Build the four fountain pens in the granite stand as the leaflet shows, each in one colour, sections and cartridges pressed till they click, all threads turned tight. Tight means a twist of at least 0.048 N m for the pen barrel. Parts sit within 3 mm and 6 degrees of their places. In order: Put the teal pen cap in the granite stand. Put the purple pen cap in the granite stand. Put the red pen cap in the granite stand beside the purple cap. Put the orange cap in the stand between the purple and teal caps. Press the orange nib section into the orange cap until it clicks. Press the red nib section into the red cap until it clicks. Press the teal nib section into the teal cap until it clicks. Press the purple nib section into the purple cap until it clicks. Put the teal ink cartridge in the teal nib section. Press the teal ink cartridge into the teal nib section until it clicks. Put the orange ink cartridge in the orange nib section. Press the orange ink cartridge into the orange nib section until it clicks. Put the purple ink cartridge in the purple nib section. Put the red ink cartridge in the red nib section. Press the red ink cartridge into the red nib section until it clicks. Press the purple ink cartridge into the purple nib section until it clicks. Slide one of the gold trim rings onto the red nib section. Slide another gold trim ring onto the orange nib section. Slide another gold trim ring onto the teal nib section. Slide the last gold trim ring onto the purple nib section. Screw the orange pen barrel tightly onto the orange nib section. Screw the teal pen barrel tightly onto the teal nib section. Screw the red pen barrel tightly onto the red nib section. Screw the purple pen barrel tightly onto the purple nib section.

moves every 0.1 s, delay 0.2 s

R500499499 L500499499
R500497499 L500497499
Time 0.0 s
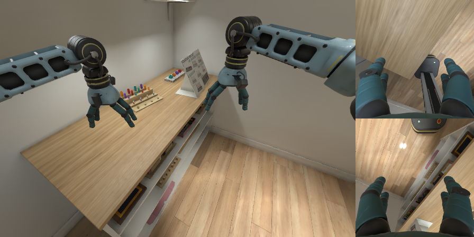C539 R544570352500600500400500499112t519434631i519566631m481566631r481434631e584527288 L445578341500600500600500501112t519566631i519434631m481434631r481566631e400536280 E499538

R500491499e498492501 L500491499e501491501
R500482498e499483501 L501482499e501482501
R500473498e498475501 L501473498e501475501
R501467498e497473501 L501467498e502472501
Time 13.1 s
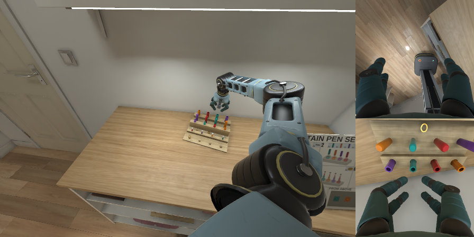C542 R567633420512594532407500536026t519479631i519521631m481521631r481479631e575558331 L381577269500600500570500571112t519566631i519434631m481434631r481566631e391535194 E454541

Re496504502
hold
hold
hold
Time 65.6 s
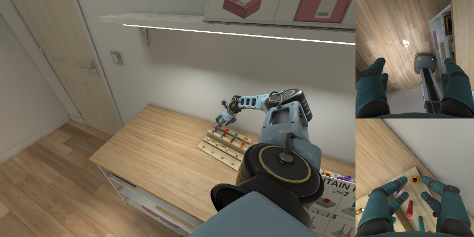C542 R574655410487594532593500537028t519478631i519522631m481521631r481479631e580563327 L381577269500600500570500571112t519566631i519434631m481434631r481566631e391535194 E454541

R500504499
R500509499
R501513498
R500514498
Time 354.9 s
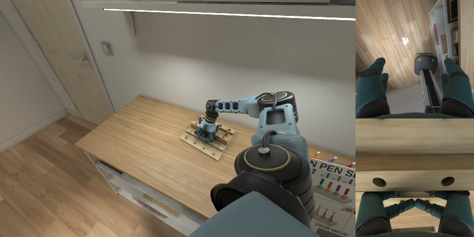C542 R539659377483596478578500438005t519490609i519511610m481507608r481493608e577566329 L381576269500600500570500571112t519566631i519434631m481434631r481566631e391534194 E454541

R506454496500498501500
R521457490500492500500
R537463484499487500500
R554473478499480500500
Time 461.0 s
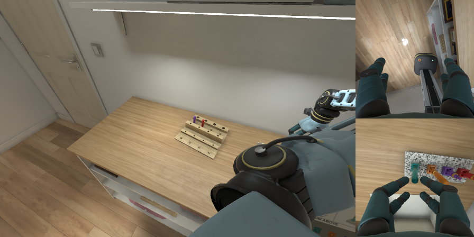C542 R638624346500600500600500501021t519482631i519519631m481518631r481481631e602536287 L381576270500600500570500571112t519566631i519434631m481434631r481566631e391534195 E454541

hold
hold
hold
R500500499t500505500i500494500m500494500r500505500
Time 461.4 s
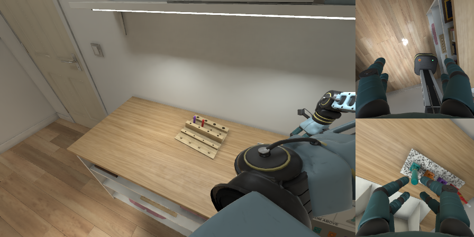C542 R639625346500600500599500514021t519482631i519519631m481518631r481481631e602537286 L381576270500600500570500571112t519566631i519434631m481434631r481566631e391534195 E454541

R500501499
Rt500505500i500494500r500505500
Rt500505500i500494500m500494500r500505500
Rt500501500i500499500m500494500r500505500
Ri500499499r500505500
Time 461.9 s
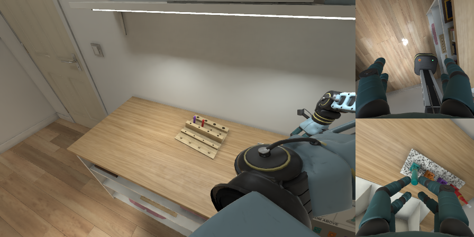C542 R639625346500600500599500513012t519486631i519514632m481513631r481486631e602538287 L381576270500600500570500571112t519566631i519434631m481434631r481566631e391534195 E454541

Rm500494500r500505500
Rm500495500r500505500
Rt500502499i500498499m500498499
R499499498500504500500t500505498i500493497m500495497r500505497
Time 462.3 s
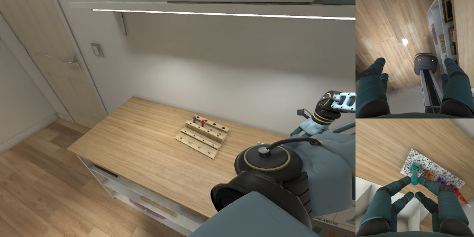C542 R639625346500600500599500513012t519486632i519514631m481506632r481492631e602538287 L381576270500600500570500571112t519566631i519434631m481434631r481566631e391534195 E454541

R496499499500523500500t500508497i500488496m500491495r500509495
R492500499500545500500t500508497i500486495m500489494r500510494
R490500501500560500500i500487495m500490495e495489507
R490500502500566500500
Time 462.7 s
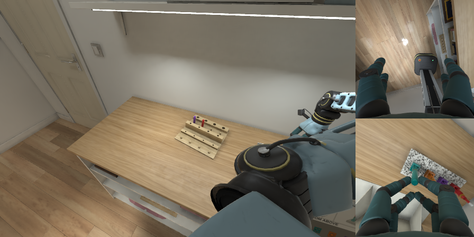C542 R638625346500600500600500490009t518488631i519513631m481505630r481494630e602536288 L381576270500600500570500571112t519566631i519434631m481434631r481566631e391534195 E454541

R491500505500568500500r500509496
R492500506500569500500
R494499508500569500500
R496499508500569500500
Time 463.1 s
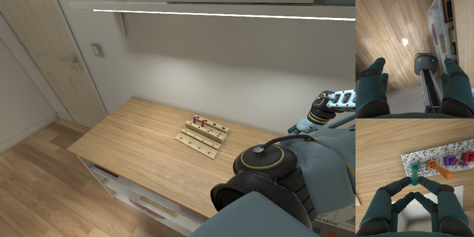C542 R635626348500600500562500422009t518487631i519513631m481505630r481494630e599532292 L381577270500600500570500571112t519566631i519434631m481434631r481566631e391535195 E454541

R498499509500569500500
R500500509501569500500
R503500509501569500500
R505500508500569500500
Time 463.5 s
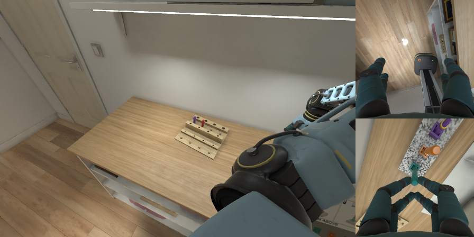C542 R634626350500600500494500400009t518487631i519513631m481505630r481493630e596530298 L381577270500600500570500571112t519566631i519434631m481434631r481566631e391535195 E454541

R507499507500569500500
R508499506500568500500
R509500504500568500500
R510500502500568500500
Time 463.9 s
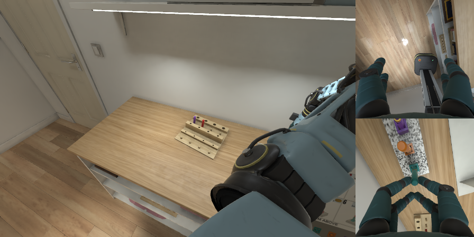C542 R635626354500600500422500437009t518487631i519513631m481505630r481493630e592531305 L381577270500600500570500571112t519566631i519434631m481434631r481566631e391535195 E454541

R511500500500569500500e495508512
R511499498500569500500
R511499495500569500500
R510500493500569500500
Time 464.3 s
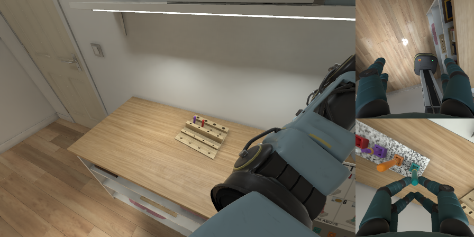C542 R639626355500600500401500514009t518487631i519513631m481505630r481493630e590533310 L381576270500600500570500571112t519566631i519434631m481434631r481566631e391535195 E454541

R508500491500568500500
R506499490500568500500
R504499489500568500500
R502500488500569500500
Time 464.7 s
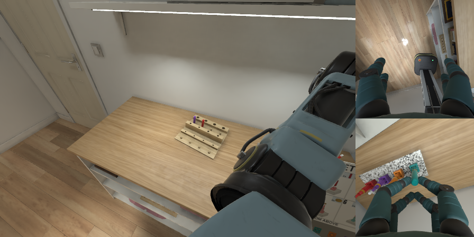C542 R642626353500600500443500582009t518487631i519513631m481505630r481493630e588534313 L381576270500600500570500571112t519566631i519434631m481434631r481566631e391534195 E454541

R500500488500569500500
R498499488500569500500t500506498i500491497m500493497r500507497
R496500489500568500500t500502499i500497499m500498499r500502499
R495499490500565500500t500499500i500501500m500501500r500499500
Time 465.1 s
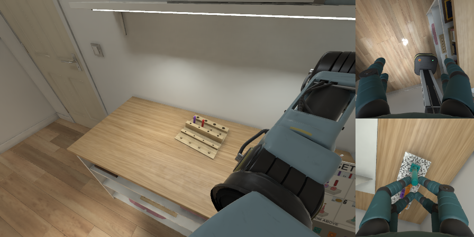C542 R643626349500600500522500598009t518487631i519513631m481505630r481493630e585532316 L381576270500600500570500571112t519566631i519434631m481434631r481566631e391534195 E454541

R496499493500546500500t500497500i500503500m500503500r500497500
Rt500495500i500505500m500505500r500495500
R499500498t500493500i500506499m500511500r500491500
Rt500496500i500504499r500491500
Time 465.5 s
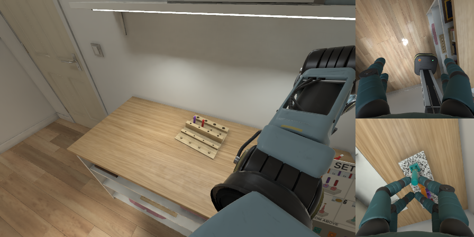C542 R641626346500600500579500562014t518485631i519515631m481507631r481491630e582531318 L381576270500600500570500571112t519566631i519434631m481434631r481566631e391534195 E454541

R500500498500500500500t500499500i500501500
R500499499500496500500
R502496502500476500500m500502500
R505493505500453500500e509500491
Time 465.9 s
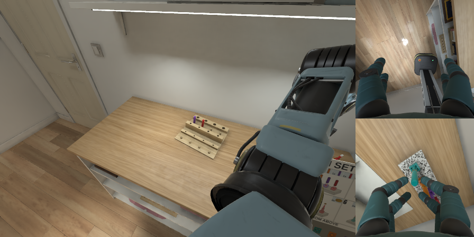C542 R641626346500600500581500559022t518481631i519519631m481517631r481483630e582531318 L381576270500600500570500571112t519566631i519434631m481434631r481566631e391534195 E454541

R506492507500437500500r500499501
R505492508500431500500
R502493509500429500500
R499494510501429500500
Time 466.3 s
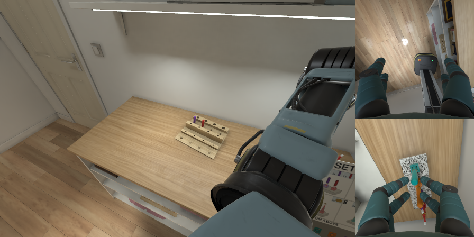C542 R643624349500600500528500596021t518481631i519519631m481518631r481481631e585531315 L381576270500600500570500571112t519566631i519434631m481434631r481566631e391534195 E454541

R497495510501429500500
R495497509501429500500
R493498507500428500500
R492499506500428500500
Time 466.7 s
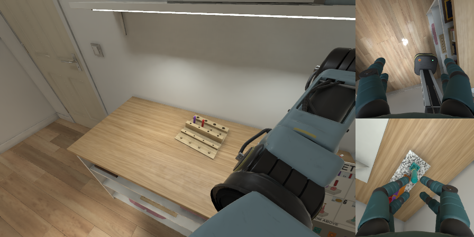C542 R642622352500600500455500589021t518481631i519519631m481518631r481481631e588531312 L381576270500600500570500571112t519566631i519434631m481434631r481566631e391534195 E454541

R490499504500429500500
R489499502501429500500
R489499499501429500500e508495484
R489499496500429500500e509495482
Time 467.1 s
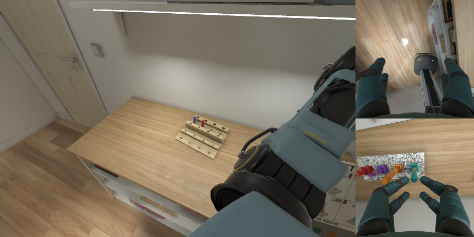C542 R639622355500600500403500524021t518481631i519519631m481518631r481481631e590530309 L381576270500600500570500571112t519566631i519434631m481434631r481566631e391534195 E454541

R490499494500429500500
R491499492500429500500
R492500491500428500500
R494499489500428500500
